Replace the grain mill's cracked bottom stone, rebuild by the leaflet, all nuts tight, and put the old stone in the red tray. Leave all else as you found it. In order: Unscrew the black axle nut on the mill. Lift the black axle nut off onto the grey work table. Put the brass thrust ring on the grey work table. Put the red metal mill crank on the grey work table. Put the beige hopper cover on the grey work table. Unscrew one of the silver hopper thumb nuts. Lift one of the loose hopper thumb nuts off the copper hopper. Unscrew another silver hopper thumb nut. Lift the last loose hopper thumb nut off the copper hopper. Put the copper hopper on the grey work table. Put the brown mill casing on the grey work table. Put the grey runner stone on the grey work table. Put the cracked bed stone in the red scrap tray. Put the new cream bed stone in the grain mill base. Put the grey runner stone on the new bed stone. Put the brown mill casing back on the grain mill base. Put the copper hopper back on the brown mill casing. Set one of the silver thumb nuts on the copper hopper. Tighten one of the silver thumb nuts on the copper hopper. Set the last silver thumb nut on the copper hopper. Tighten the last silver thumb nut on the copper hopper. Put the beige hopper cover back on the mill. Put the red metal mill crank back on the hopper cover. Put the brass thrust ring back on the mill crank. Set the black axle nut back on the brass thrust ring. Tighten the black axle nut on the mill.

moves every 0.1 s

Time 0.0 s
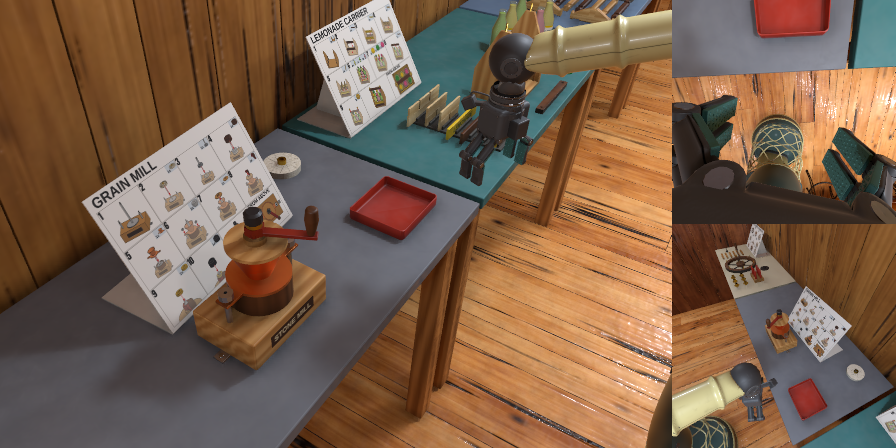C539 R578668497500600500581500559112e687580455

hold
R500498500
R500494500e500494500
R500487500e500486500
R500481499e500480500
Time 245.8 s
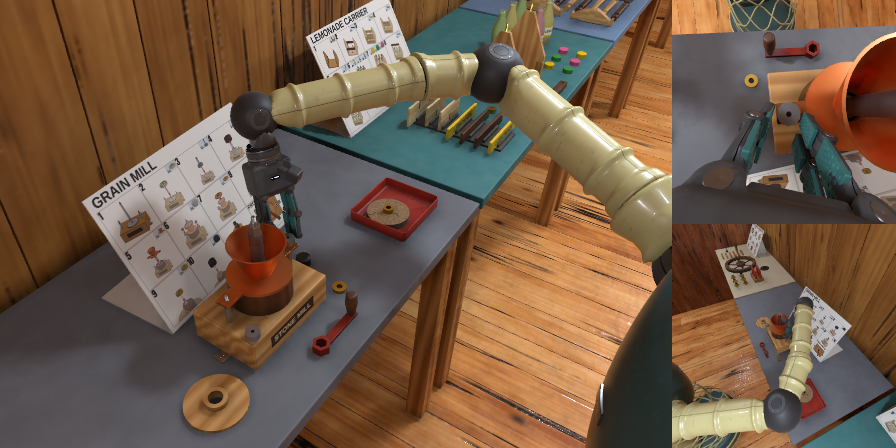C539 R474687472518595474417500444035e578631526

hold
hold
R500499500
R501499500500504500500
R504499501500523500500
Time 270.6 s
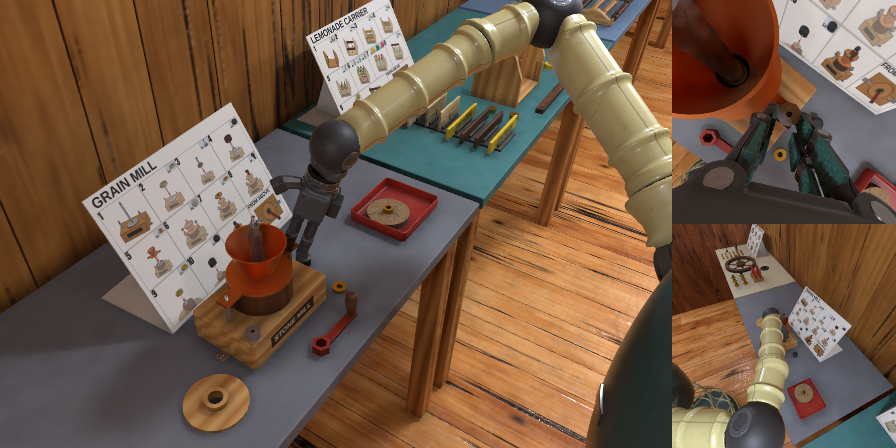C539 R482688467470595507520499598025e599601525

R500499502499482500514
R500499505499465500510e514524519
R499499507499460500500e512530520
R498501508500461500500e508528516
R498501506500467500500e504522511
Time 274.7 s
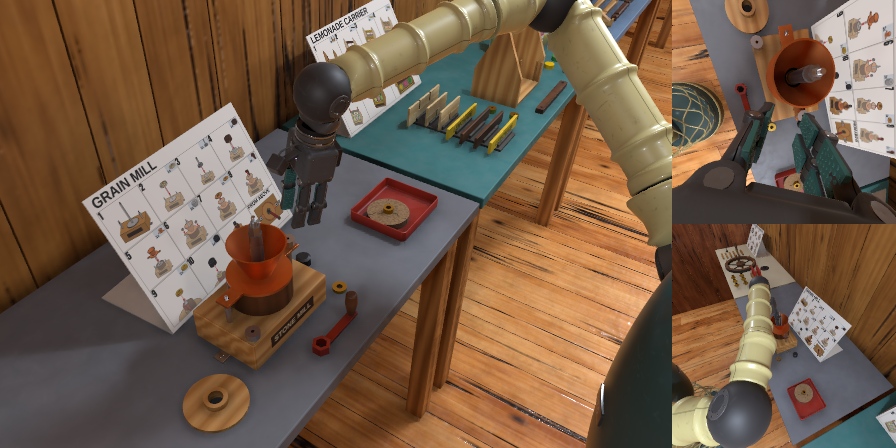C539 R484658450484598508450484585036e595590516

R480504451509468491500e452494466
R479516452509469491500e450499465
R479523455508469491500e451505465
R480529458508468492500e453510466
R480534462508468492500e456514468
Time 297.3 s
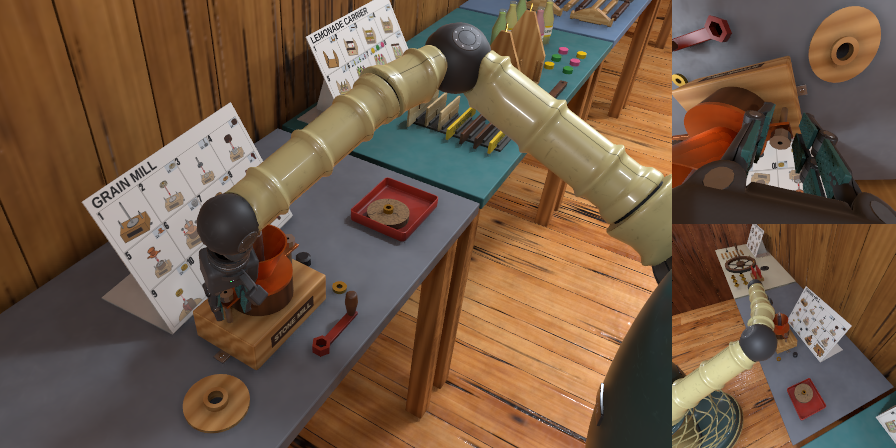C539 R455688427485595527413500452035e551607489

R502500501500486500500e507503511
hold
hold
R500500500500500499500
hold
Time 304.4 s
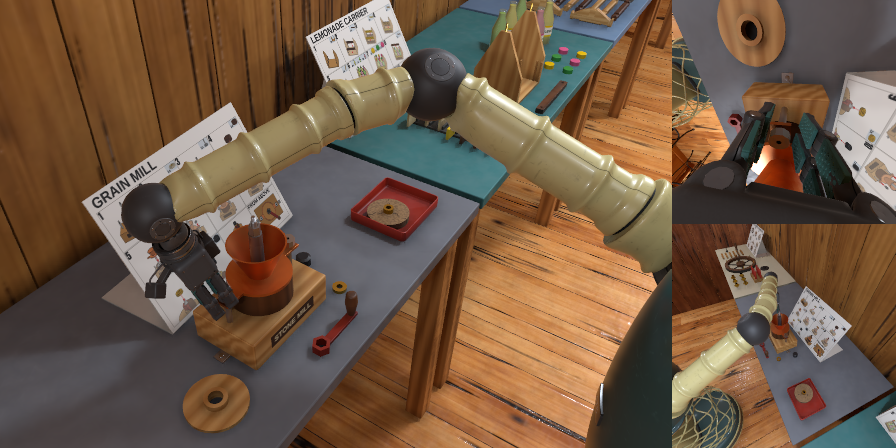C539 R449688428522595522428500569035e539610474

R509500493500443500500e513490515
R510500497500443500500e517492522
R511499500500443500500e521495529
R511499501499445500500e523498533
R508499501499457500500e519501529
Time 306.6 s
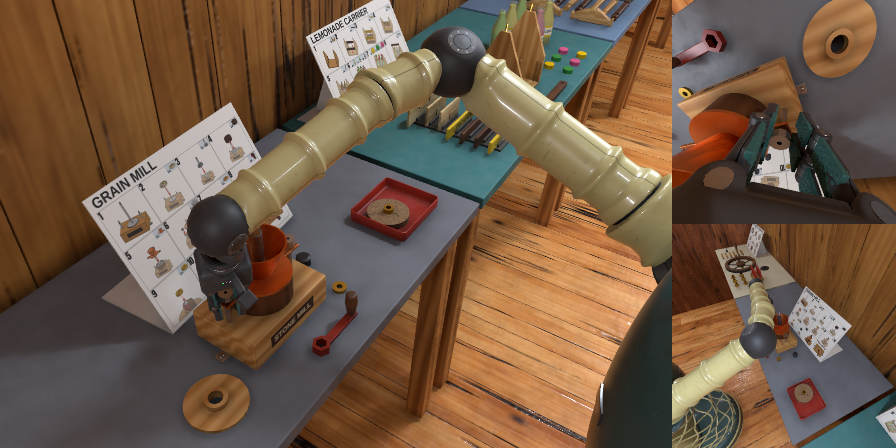C539 R453688427494595530402501478026e547607485

R490500501500557500500e480504471
R490500502501557501500e482507476
R491500505501557501500e486508482
R493500507502557501500e490508489
R494500509502557501500e494508497
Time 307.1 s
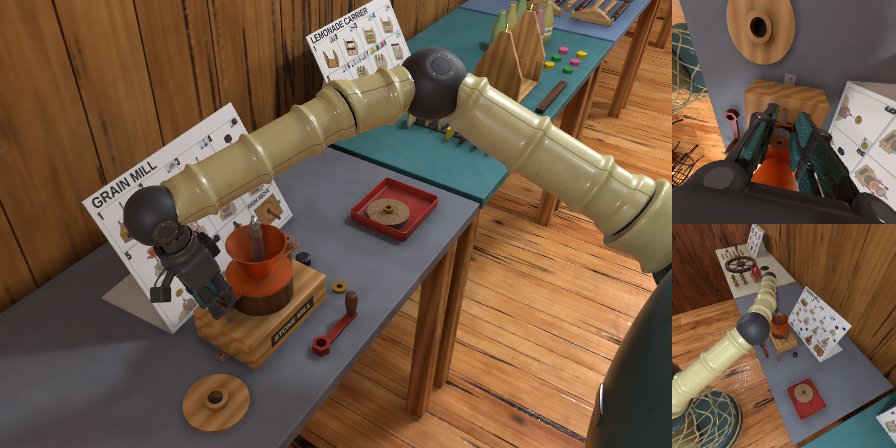C539 R448688428524595519435502576025e539611474

R496500510502557500500e499505503
R498500510502555500500e504502509
R500500508502543500500e506499510
R500500506502528500500e506498508
R500500503502514500500
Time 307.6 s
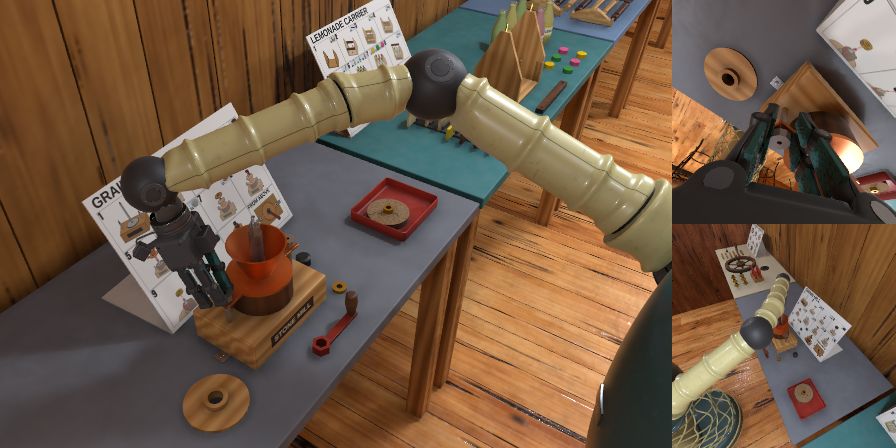C539 R447688433531595494516501599025e540613478

hold
hold
R500500496501481500515
R500500493501461500510e492500485
R501500492501454500500e494500488
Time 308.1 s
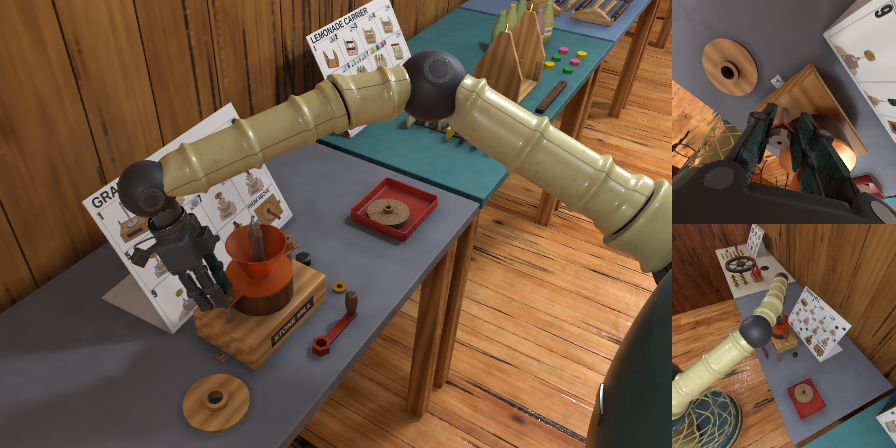C539 R447688431531595502492501600035e539613476

R503500492500454501500e497497493
R504500492500453500500e501494496
R505499491500453500500e503493499
R506499492500454500500e507492505
R507499495500456501500e509492510
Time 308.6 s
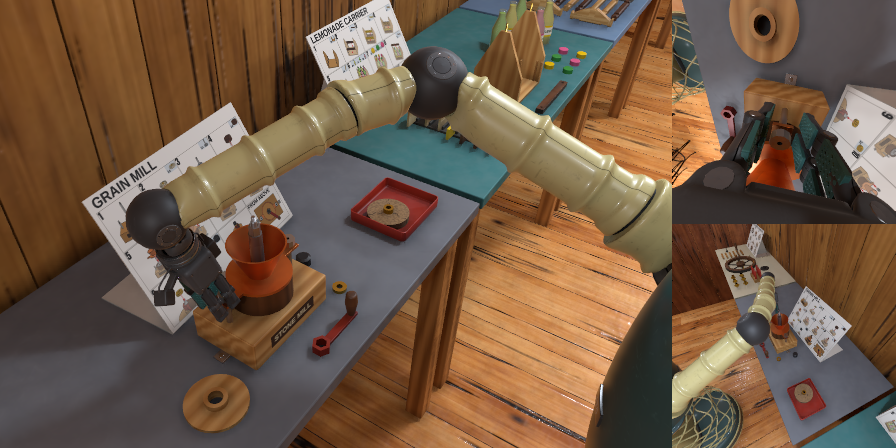C539 R449688427518595525418501557035e540610475

R506500497500464501500e509493511
R505500498500474500500e507496510
R502500499500486500500
hold
R500499500
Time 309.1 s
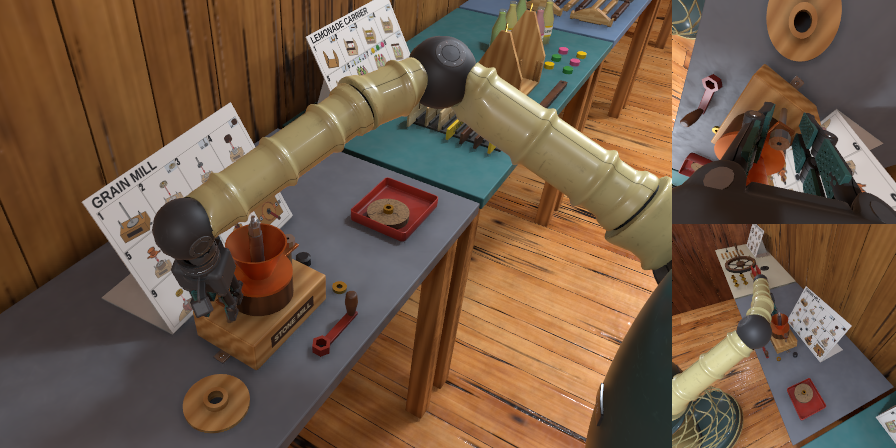C539 R451688426506595530402500519035e543608479

hold
R501499499500501500465
hold
R500500500
hold
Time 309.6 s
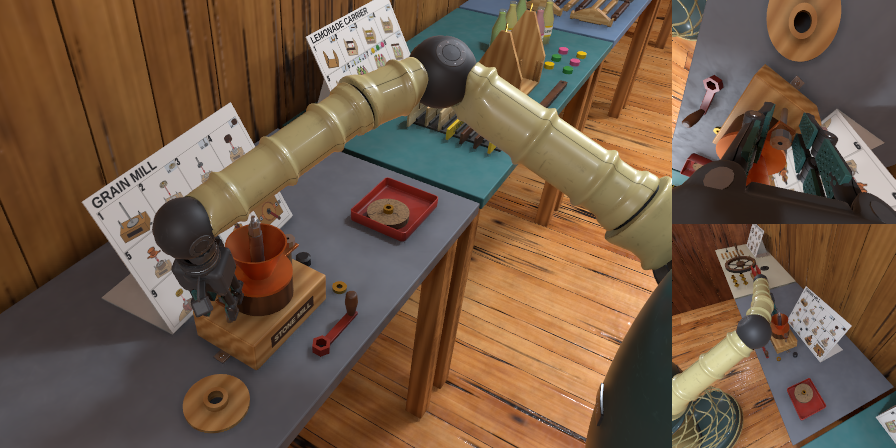C539 R451688426506595530402500520035e543608479

hold
hold
R500500500500504499500
R497500502500523499500e493504491
R493500503500545500500e489508486
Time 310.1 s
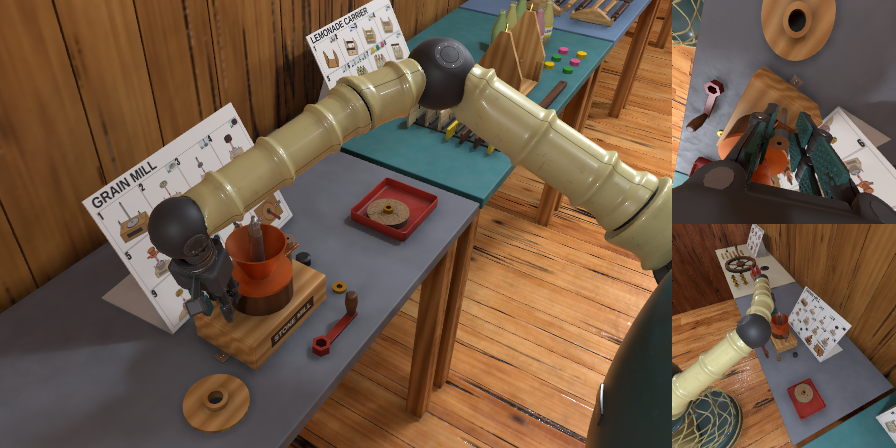C539 R450688427511595529406500534026e542609477

R492500506500555500500e489510488
R494500507501554500500e492509493
R496500506501543500500e496506498
R498500505501529500500e499503501
R500500502501515501500
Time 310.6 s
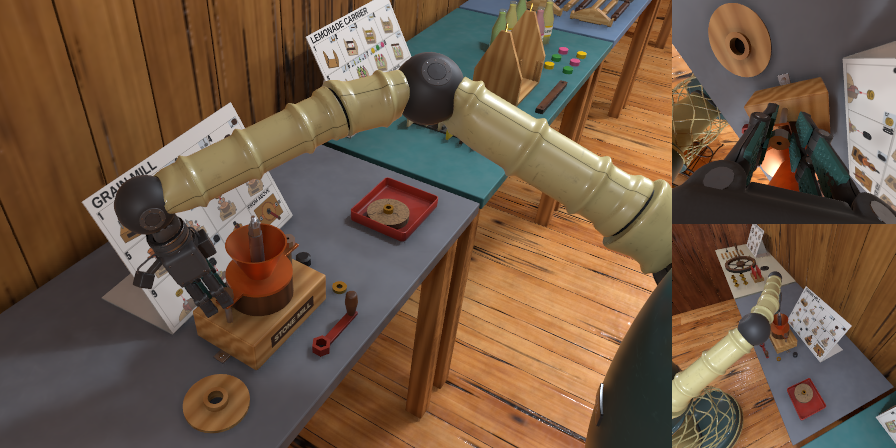C539 R447688430529595511462501592026e538613474

hold
R501500500501502500500
hold
R501500500501502500514
R501500500501501500510
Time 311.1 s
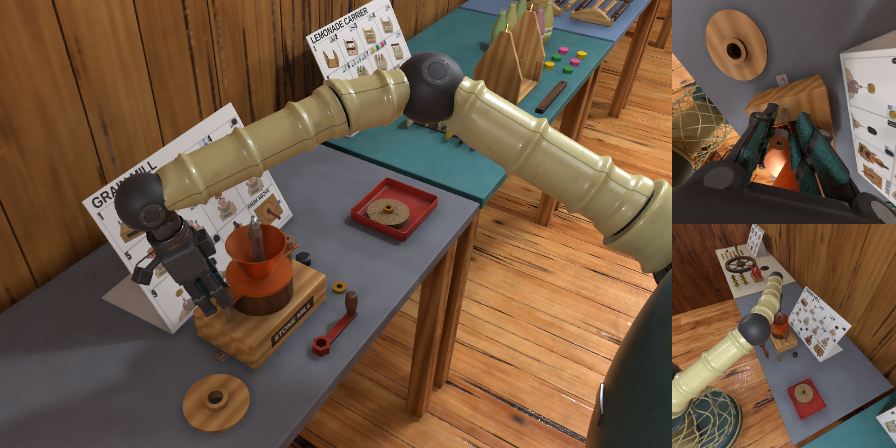C539 R447688430529595510466501594032e538613474

R501500500501501500500
hold
hold
hold
R496486498500502501520
R492474494500503502500
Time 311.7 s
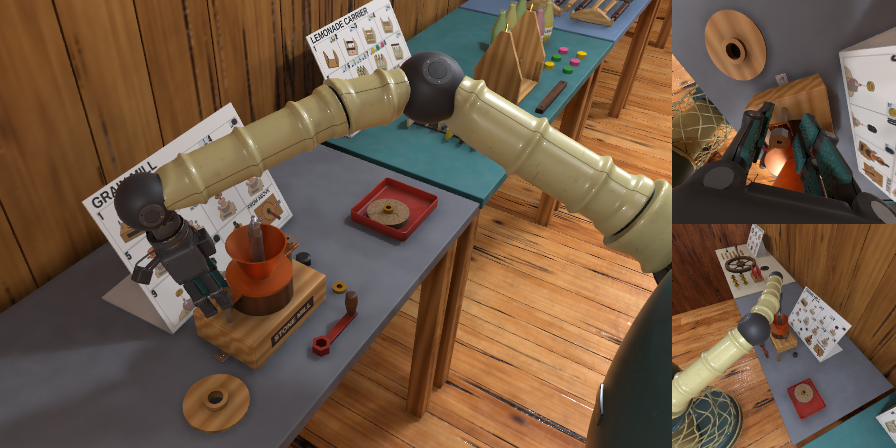C539 R447686430529595510467500594042e538611473

R492474486500506504500
R495486479499508505500e501494495
R499502472499511507500e502496499
R504515466499513508500e503495500
R507524463499514509500e503495501
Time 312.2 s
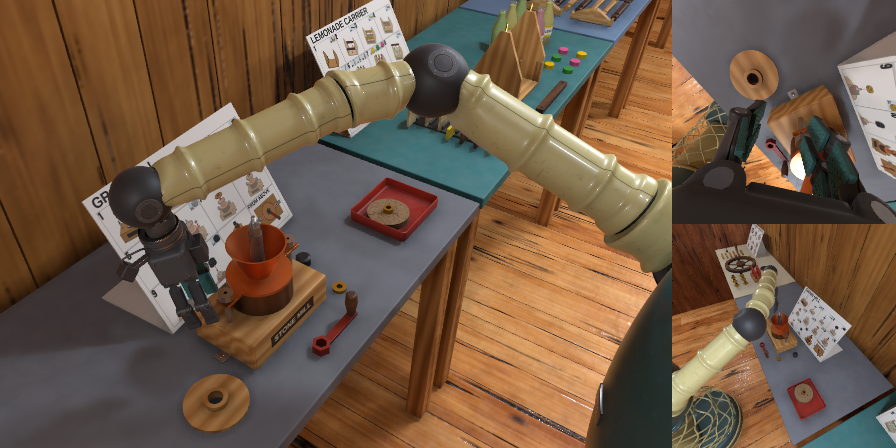C539 R445681419521598506482498598056e539607470

R508530464499515510500e502497502
R508535469499515510500e502498502
R507536473499515510500e501499500
R506532480499513508500
R504526487499509506500
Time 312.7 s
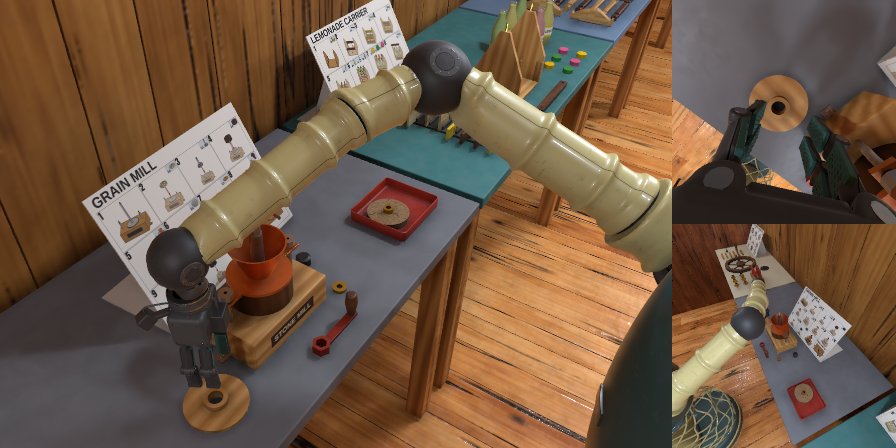C539 R449700402504600501511498599056e539606469

R502515494499505504500
hold
hold
hold
hold
hold
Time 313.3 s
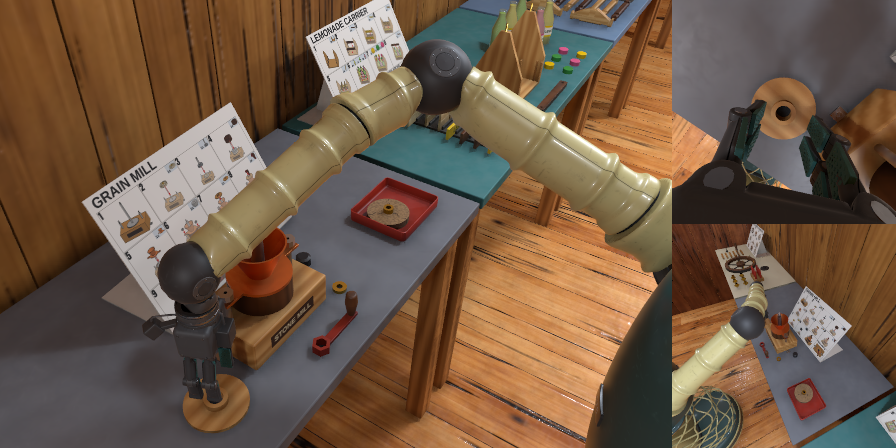C539 R449704400500600500516500599056e539606469

hold
hold
R500511500
R499522500e494513501
R499527499
R500525500
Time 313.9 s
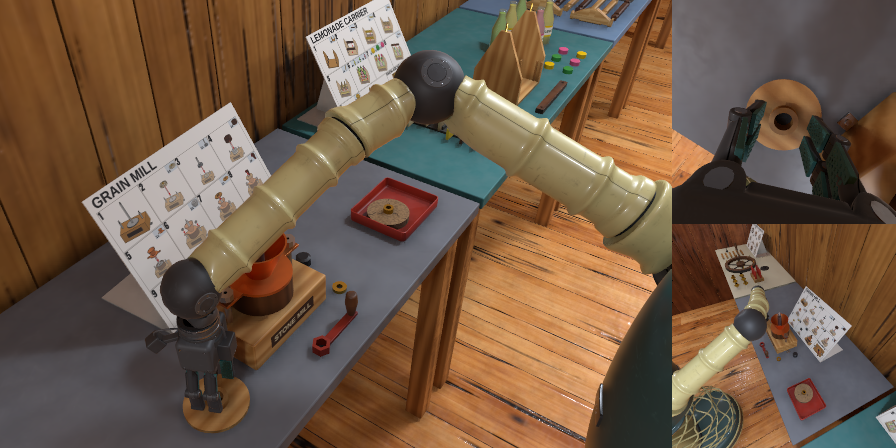C539 R449713400500600500516500599056e537610469

R501518500
R501513499
R500507500
hold
R500499500
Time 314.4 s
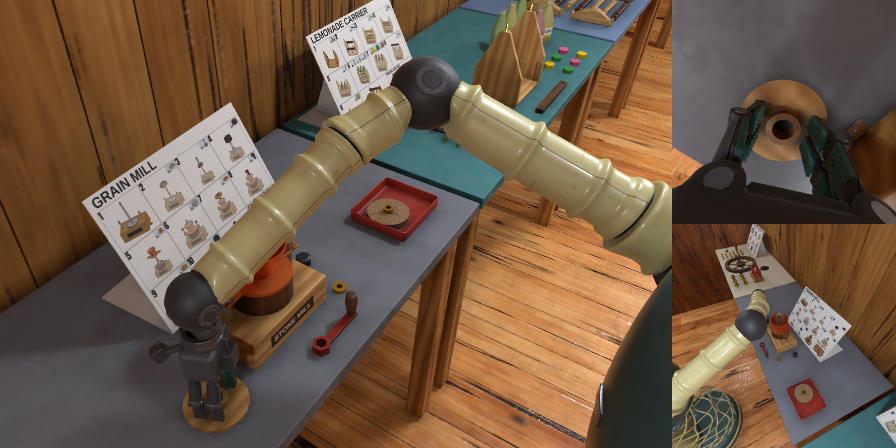C539 R449718400500600500516500599056e536612469

hold
R500500500500500500460
R500500500500500500460
R500500500500500500460
R500500500500500500490
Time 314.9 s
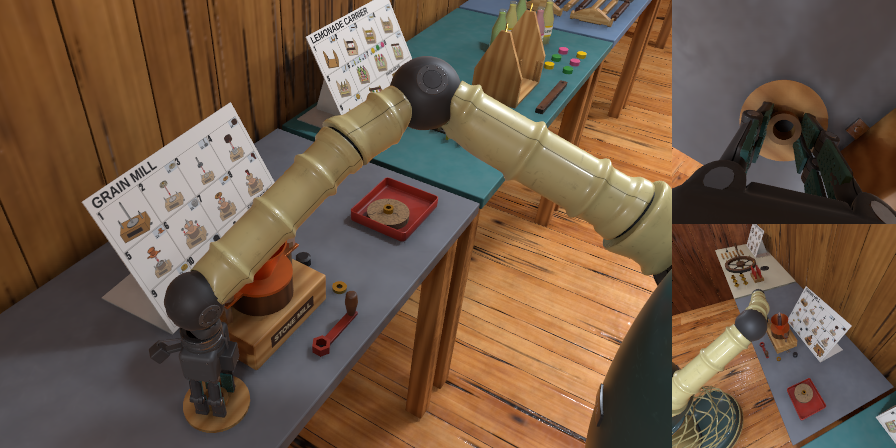C539 R449718400500600500516500599038e536612469

R500500499500500500490
R500500500500500500490
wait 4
R500481499e504494504
R500461500e509485504
R501448501e512478503
R502446502e513477503
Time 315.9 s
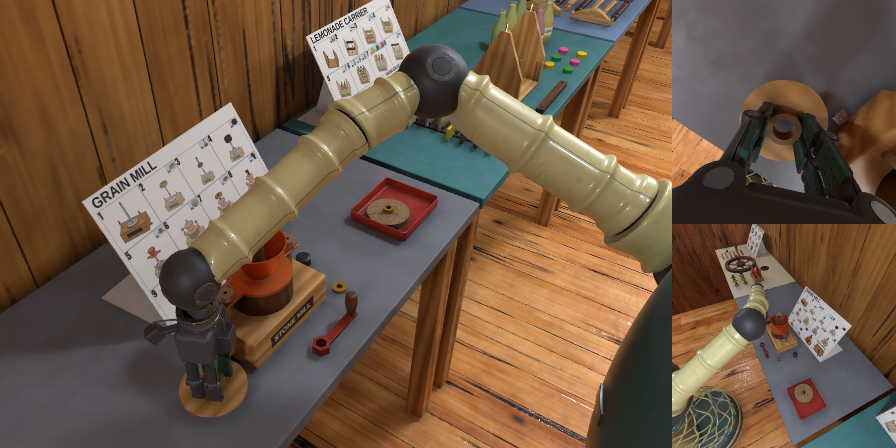C539 R449704401500600500516500599038e539607470

R502446508e516476506
R504448517e519477510
R507449523e522479515
R509452527e523481517
R510455532e524483519
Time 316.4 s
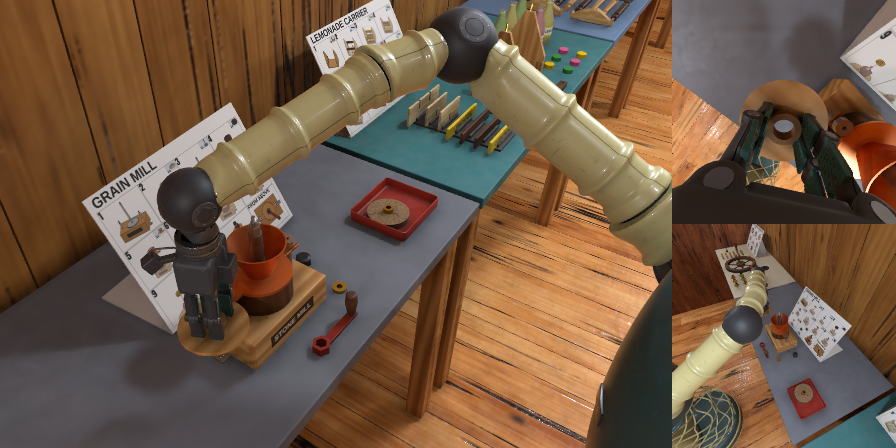C539 R452676410500600500516500599038e550594477

R510458535e524485520
R511460537e525487521
R512462539e525488521
R513465541e526490522
R514468543e526492522
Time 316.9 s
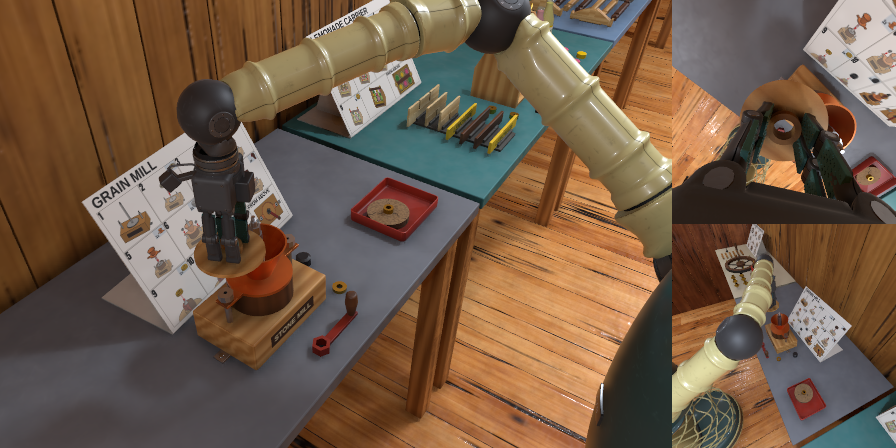C539 R458654431500600500516500599038e564587489

R514476544e525496522
R513486543e523499522
R509504532
R505519518
R502526507
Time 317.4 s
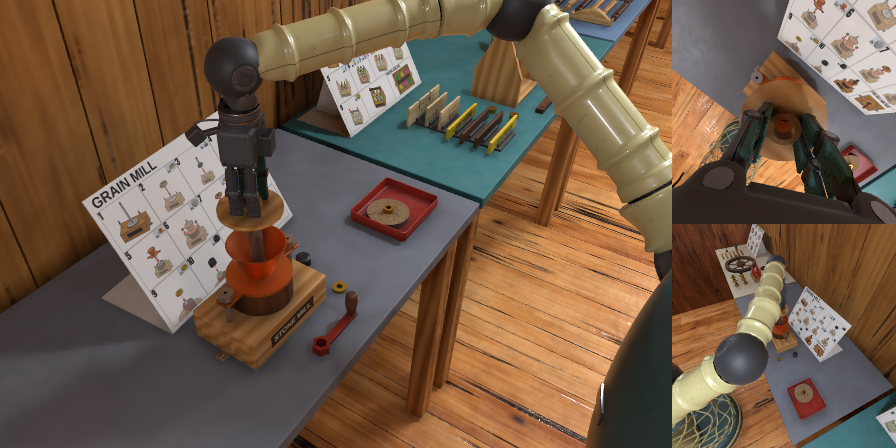C539 R464652450500600500516500599038e574588499

R501523500
R501513499e498507504
Re499505503
R500500500
hold
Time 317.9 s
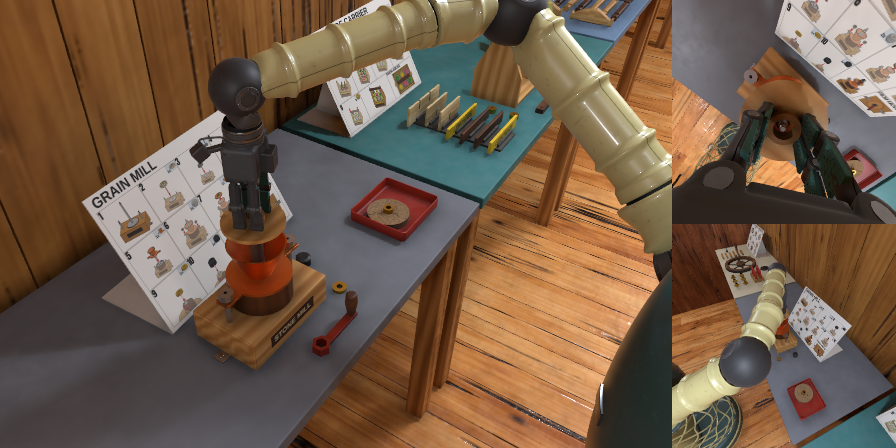C539 R464658450500600500516500599038e574590501

hold
hold
hold
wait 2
R500506499
R501513499
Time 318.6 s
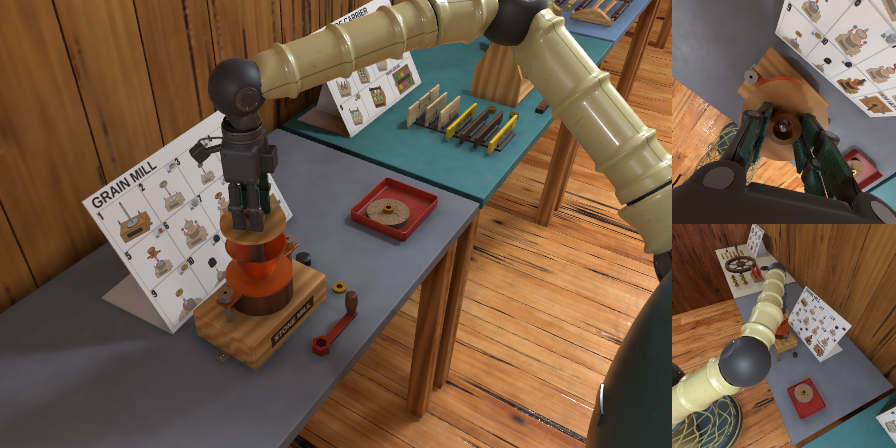C539 R464658450500600500516500599038e573590501

R501514500
R500510500499500500500
R500508499
R500507499
R500504500
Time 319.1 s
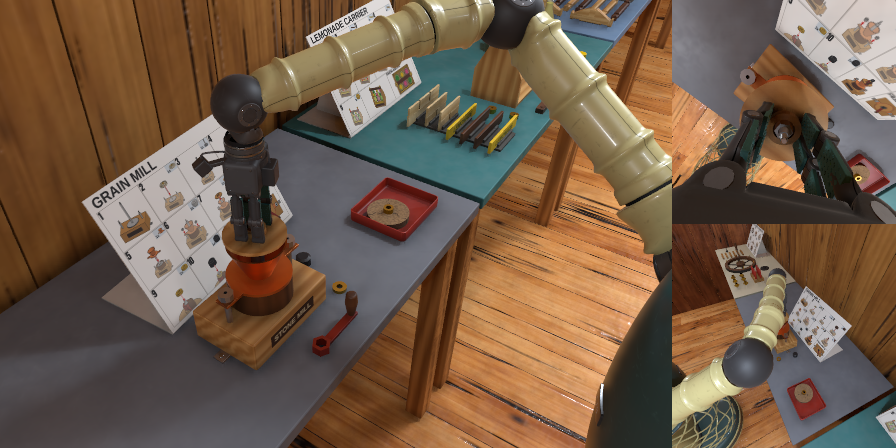C539 R464665450500600500516500599038e573592501

hold
hold
hold
R500505499
R500509499
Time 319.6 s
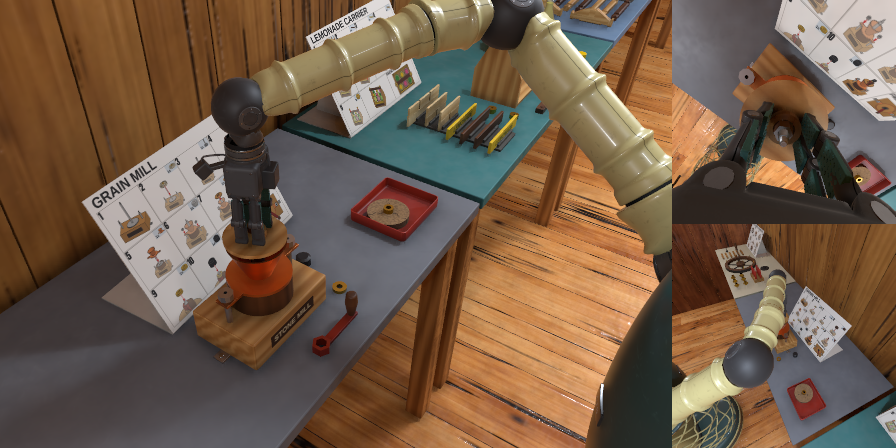C539 R464667450500600500516500599038e572592502

R500510499e498506503
R500508500
R501504500
hold
hold
hold
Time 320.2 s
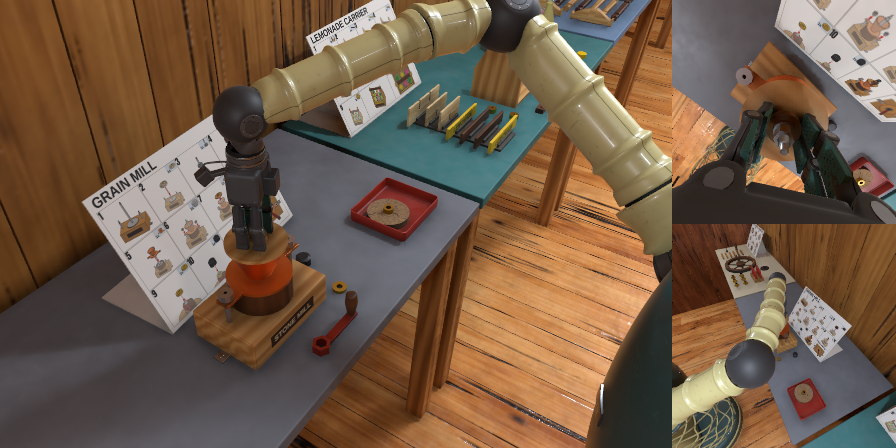C539 R465669450500600500516500599038e572594502

R500501500500500500518
hold
hold
hold
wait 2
R500484500
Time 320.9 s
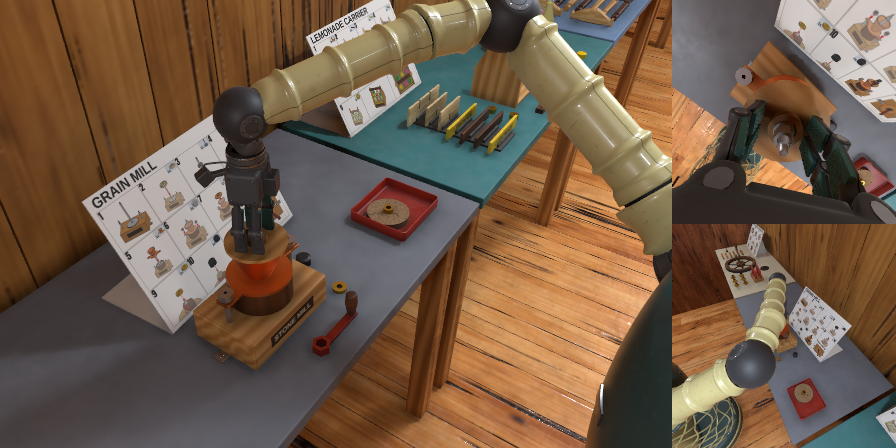C539 R465669450500600500516500599056e572594502

R500468499
R502461497500498500500e506488496
R507466495500494500500e507492499
R517480488500489500500e512493503
R530494479500484500500e515495508
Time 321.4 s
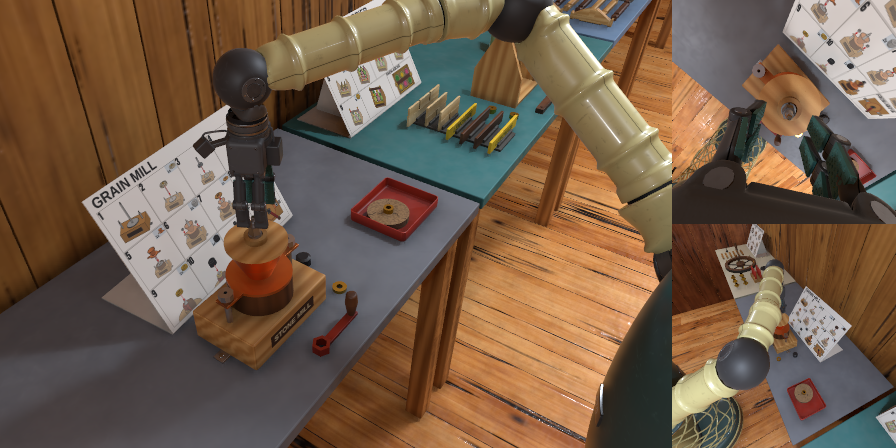C539 R468654447500600500507500600056e576588501

R537507474500480500500e515499512
R538518474500478500500e512504513
R534531477500477499500e507510514
R529538480500477499500e501515513
R524543483499478500500e497518512
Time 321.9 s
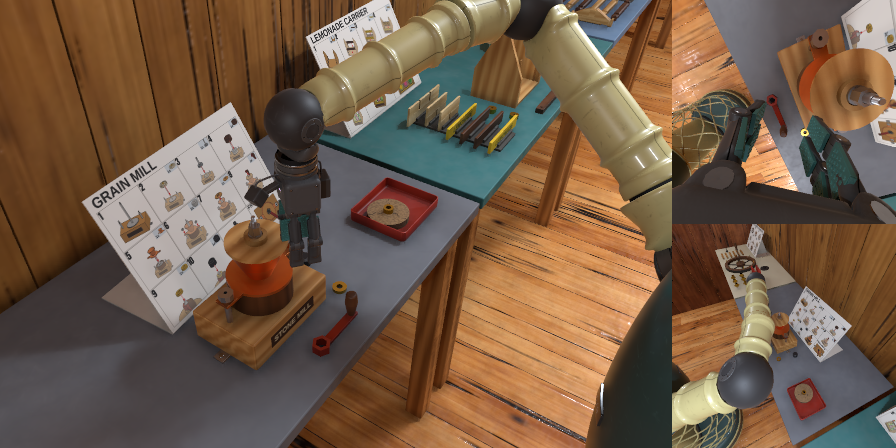C539 R487665435500600501466499594056e581591508

R519547486499478500500e494521511
R513550491500478499500e489524509
R508552494500478499500e487526508
R504552496499478500500e487527508
R502550499499479500500e487527507
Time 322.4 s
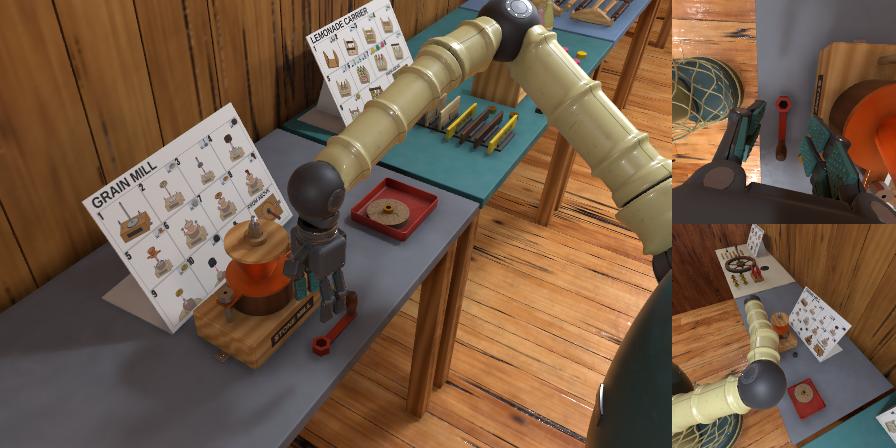C539 R493693430500600500431500572056e576604513

R501542500500482500500e489523505
R501532499500486500500e492518504
R501517499500492501500
hold
R500500500
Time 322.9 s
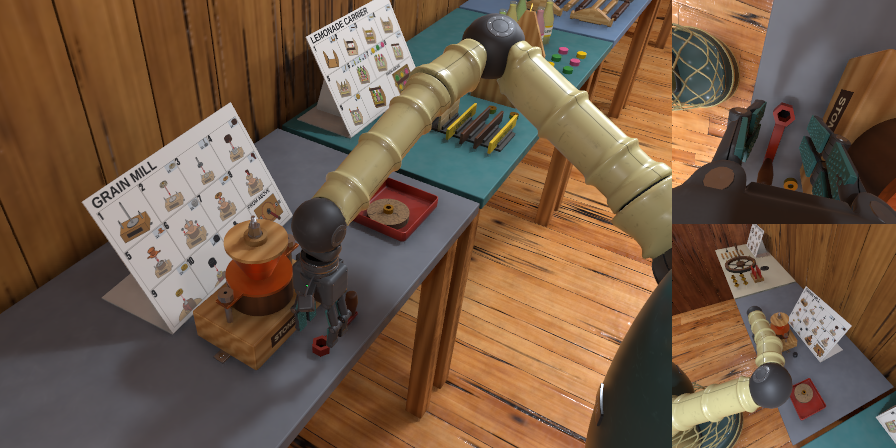C539 R494707430500600500417500556056e572612514

hold
hold
hold
R500499499500500500496
hold
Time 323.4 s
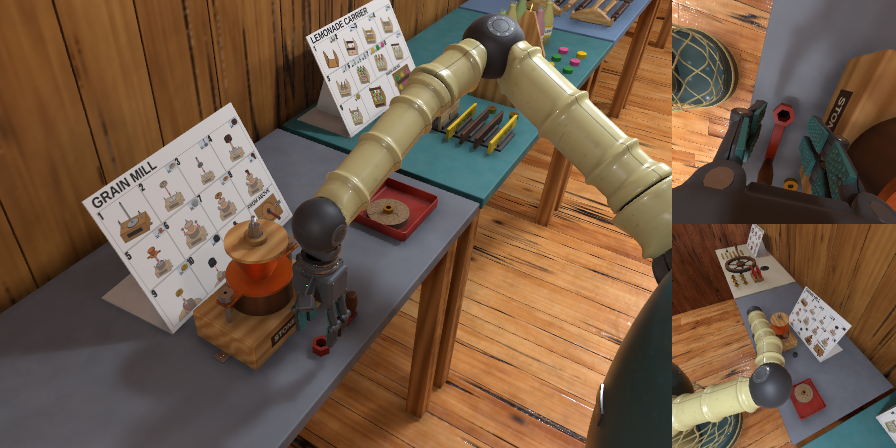C539 R494707430500600500417500556052e572612514

hold
hold
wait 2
R500515500
R500530500
R500531500e491515500
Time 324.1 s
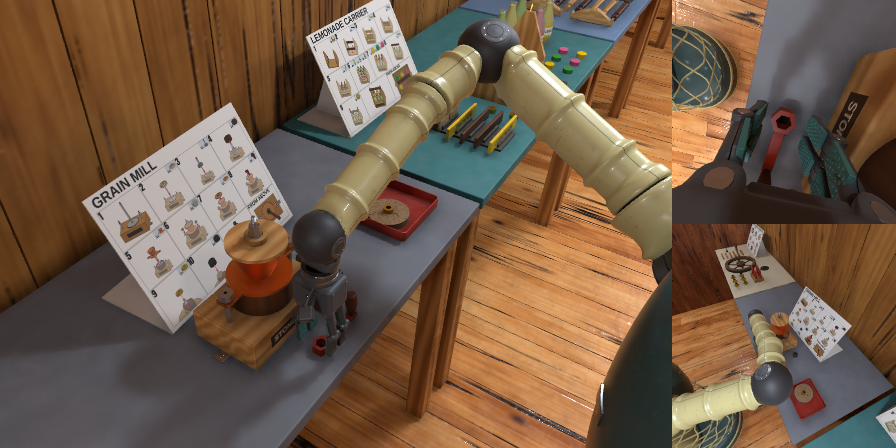C539 R493715430500600500417500556052e570614514

R501522500e494513501
R501511500500500500500
hold
R500500499
hold
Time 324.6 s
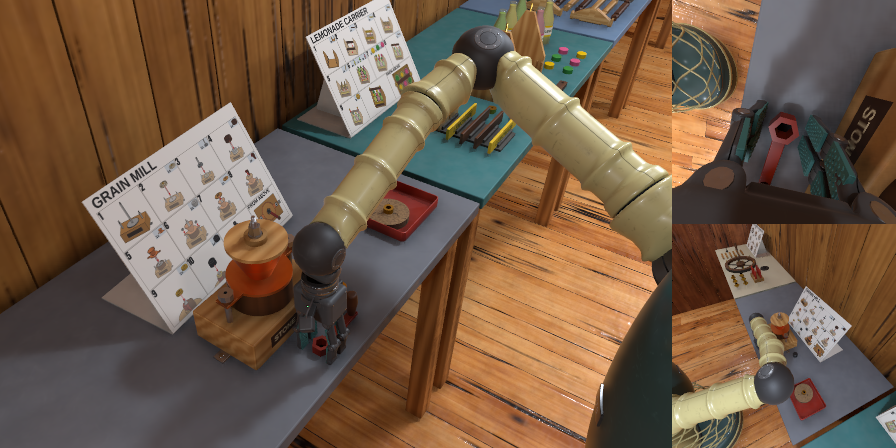C539 R494719430500600500417500556052e568617514

R500500500500500500460
R500500500500500500460
R500500499500500500460
R500500499500500500468
hold
hold
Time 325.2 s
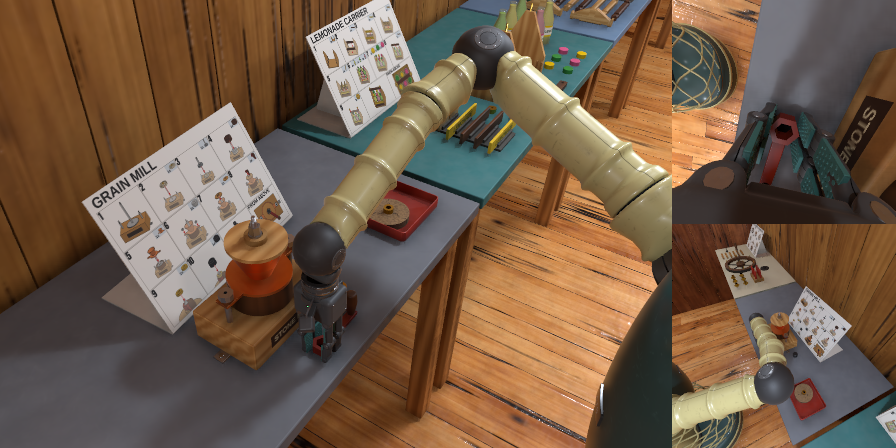C539 R494720430500600500417500556030e568617514

R500483500500504500500
R500466500500509500500e510483500
R500452500500513500500e513477499
R499448500501515499500e513474497
R496446501501516499500e513474495
